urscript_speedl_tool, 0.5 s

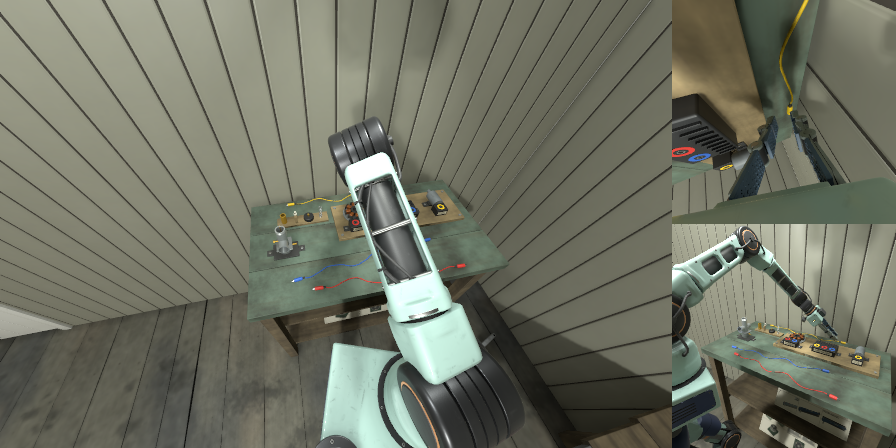R 240 626 723, 56 70 43, -41 -21 89, 25. Base. Camera 683, 0 77 64, 100 0 0

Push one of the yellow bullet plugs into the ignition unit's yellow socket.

speedl(in_tool([0.003, 0.010, 0.016, -0.01, 0.00, -0.01]), a=5)
rq_move(208)
set_base([0.000, 0.000, 0.000])
